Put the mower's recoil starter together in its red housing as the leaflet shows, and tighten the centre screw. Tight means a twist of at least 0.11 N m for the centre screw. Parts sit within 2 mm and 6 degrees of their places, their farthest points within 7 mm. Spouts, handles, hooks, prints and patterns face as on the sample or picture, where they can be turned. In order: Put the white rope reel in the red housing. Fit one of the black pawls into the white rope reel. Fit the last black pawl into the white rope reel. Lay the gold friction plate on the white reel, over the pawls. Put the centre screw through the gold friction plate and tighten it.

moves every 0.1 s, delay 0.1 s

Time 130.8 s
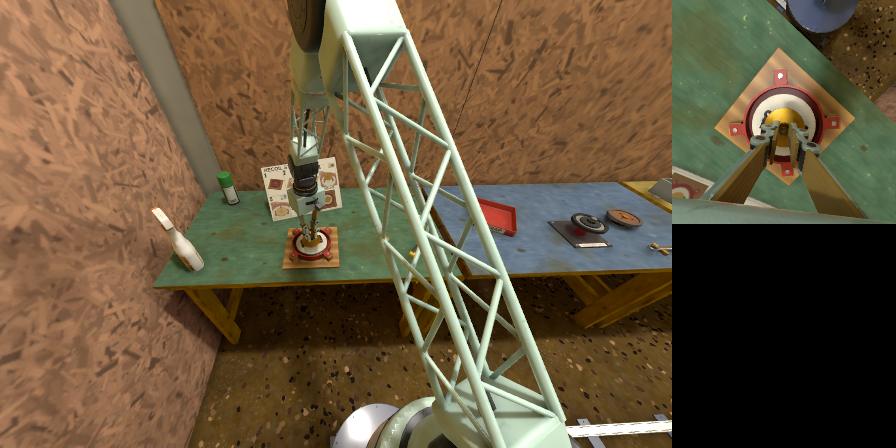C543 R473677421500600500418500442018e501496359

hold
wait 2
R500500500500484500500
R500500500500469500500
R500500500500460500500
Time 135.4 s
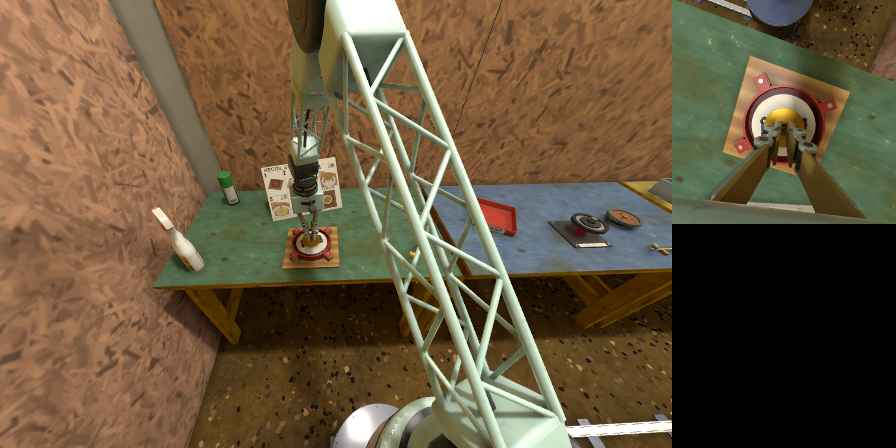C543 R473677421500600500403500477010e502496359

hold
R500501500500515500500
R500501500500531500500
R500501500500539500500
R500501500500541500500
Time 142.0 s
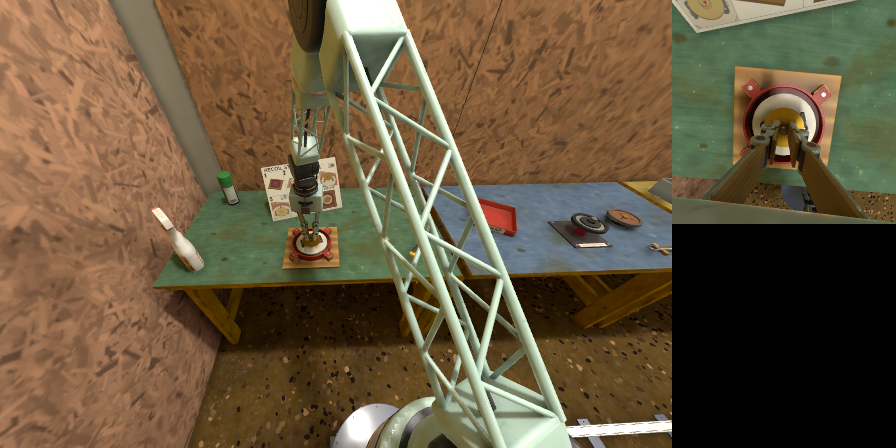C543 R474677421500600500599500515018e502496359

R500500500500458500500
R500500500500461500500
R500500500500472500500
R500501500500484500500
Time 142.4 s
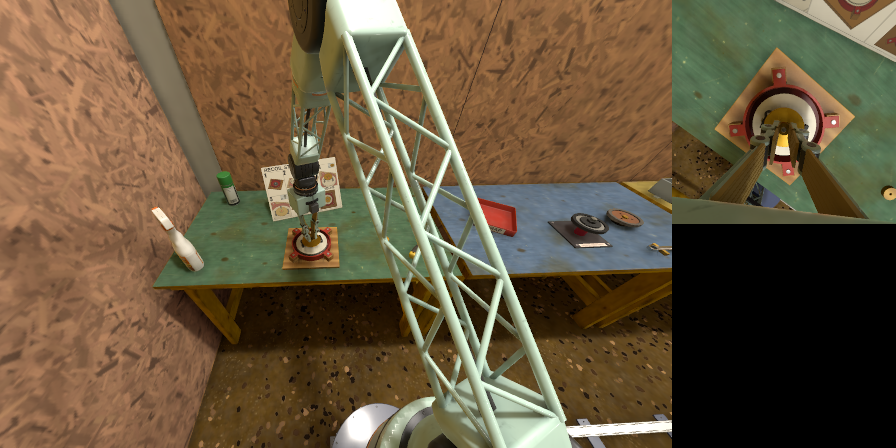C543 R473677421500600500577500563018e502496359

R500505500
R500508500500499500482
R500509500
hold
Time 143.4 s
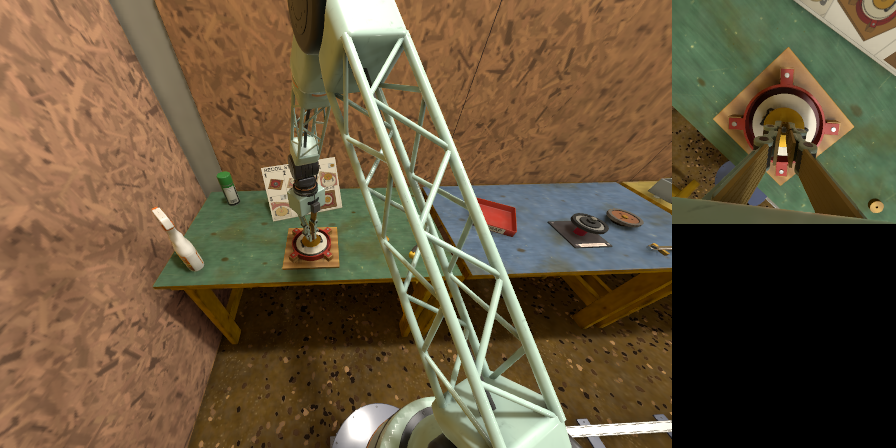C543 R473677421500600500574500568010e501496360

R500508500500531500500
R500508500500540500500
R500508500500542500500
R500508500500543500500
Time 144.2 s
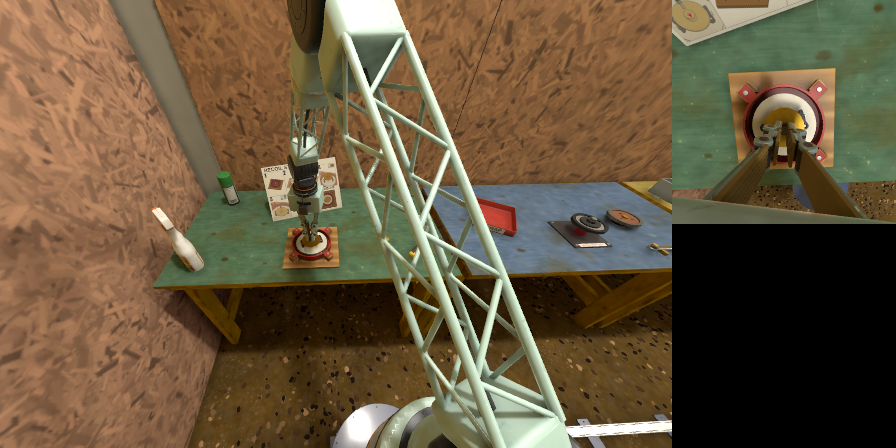C543 R473677421500600500595500470010e501496359

R501508500500543500500
R501508500500544500500
R501508500500543500500
R501508500500543500500
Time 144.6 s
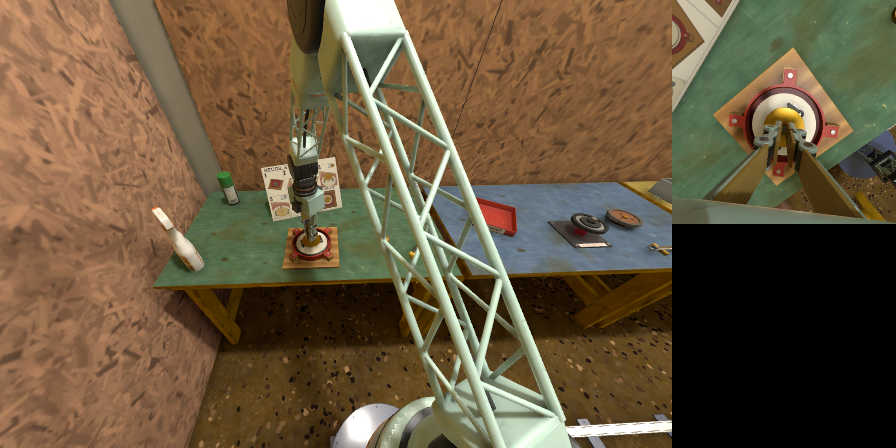C543 R473677421500600500561500420010e501496359

R501508500500543500500
R501508500500543500500
R501508500500543500500
R501508500500544500500
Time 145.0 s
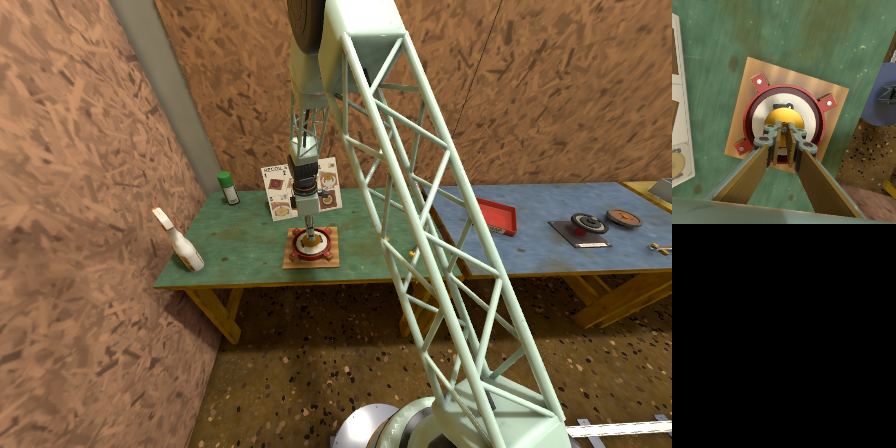C543 R473677421500600500504500400010e501496359

R501508500500544500500
R501508500500543500500
R500508500500543500500
R500508500500541500510
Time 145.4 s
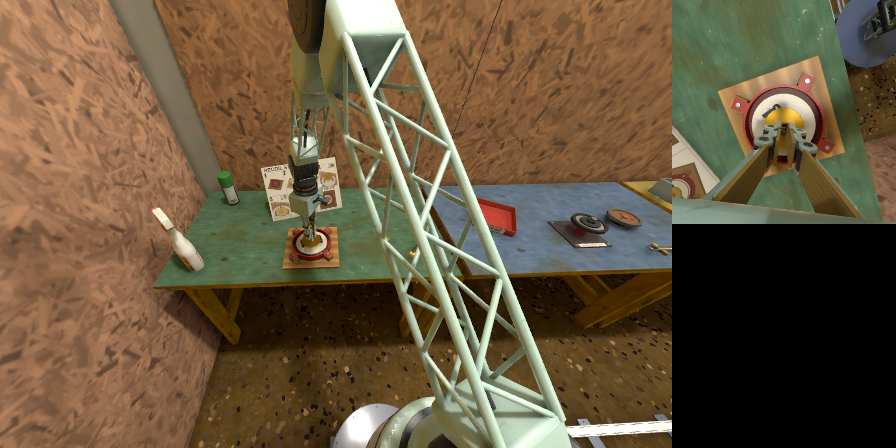C543 R473677421500600500446500416010e501496359

R500508500500530500508
R500508500500517500500
R500509500500508500500
hold
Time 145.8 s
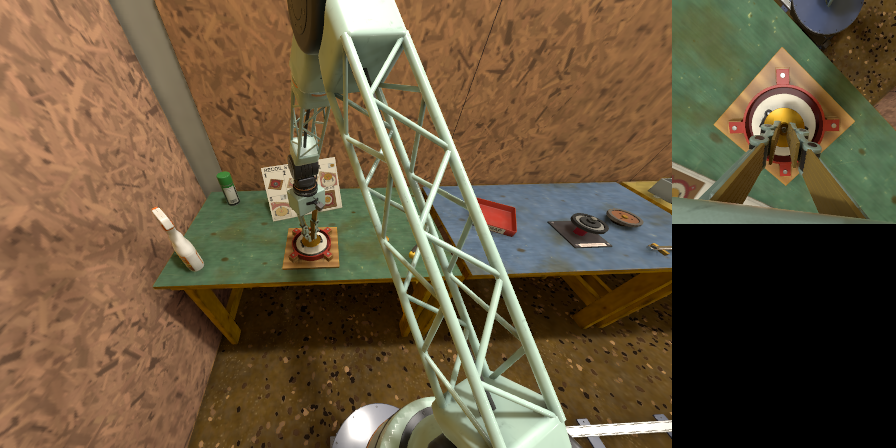C543 R473677421500600500419500441017e501496359

hold
hold
hold
R500505500
R500500500
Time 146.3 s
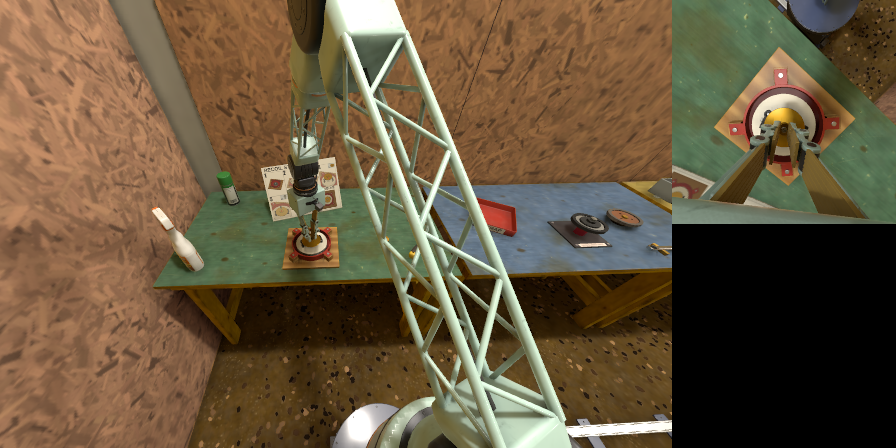C543 R473677421500600500419500442017e501496359

R500490500
R500478499500501500540
R500465499500501500540
R500459500500500500540
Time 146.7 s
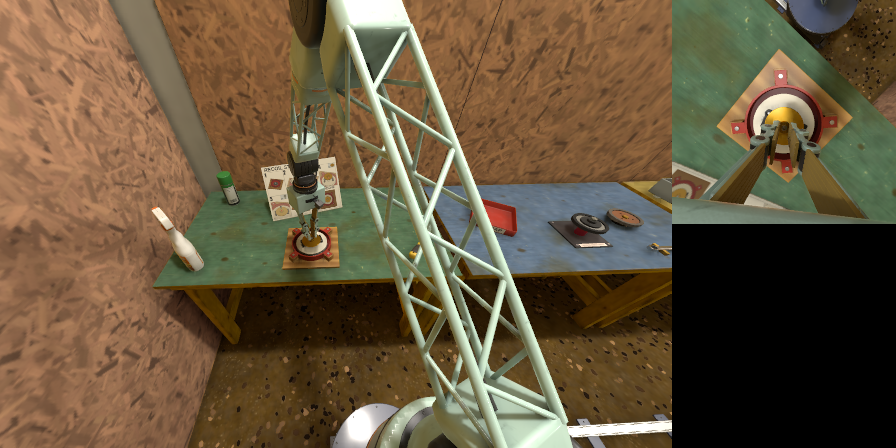C543 R473671421500600500418500442023e503491355

R500459500499500500531
R500463500
R500473501
R500484501
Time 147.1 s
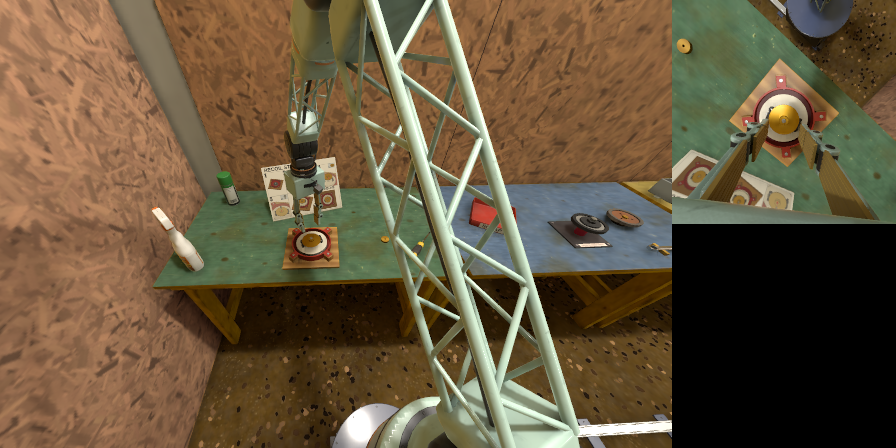C543 R473654421500600500418500442061e507482347

R500493501
hold
hold
hold
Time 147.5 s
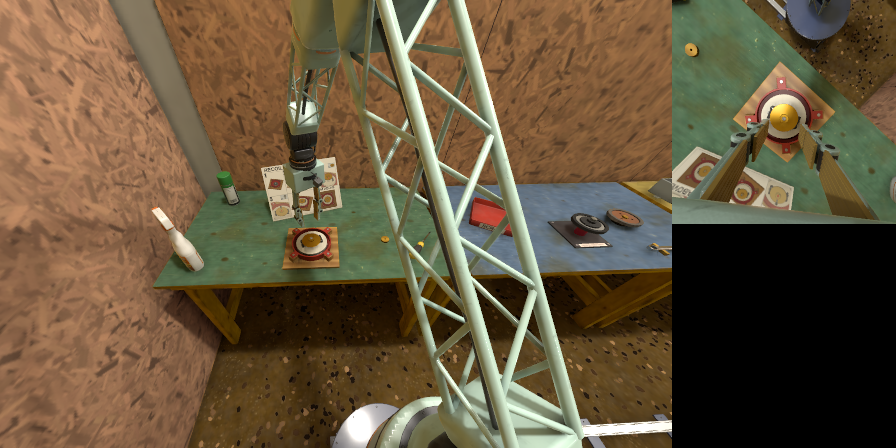C543 R474651421500600500418500442061e507482347

hold
hold
hold
hold
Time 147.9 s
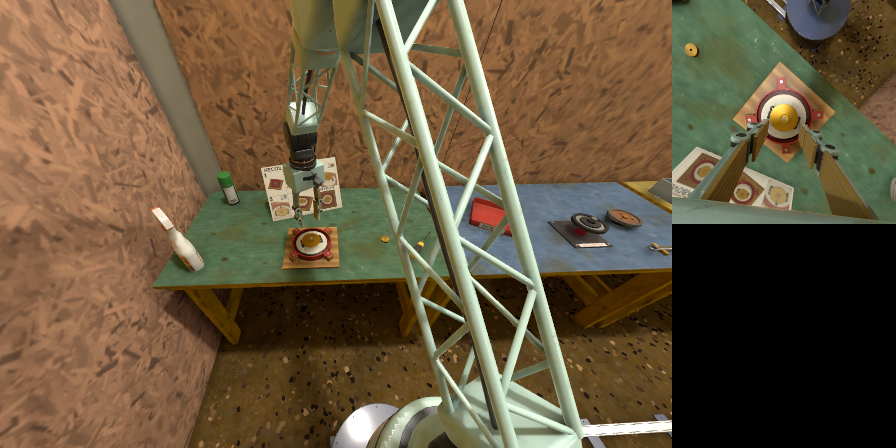C543 R474651421500600500418500442061e507482347

hold
hold
hold
hold
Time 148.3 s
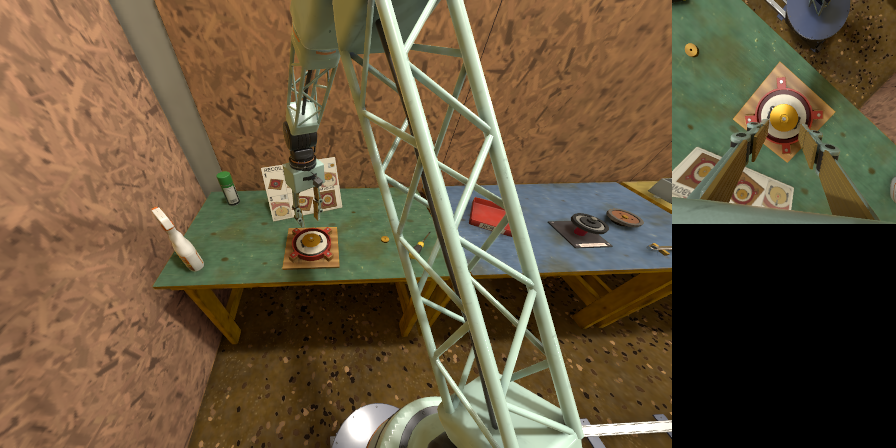C543 R474651421500600500418500442061e507482347

done
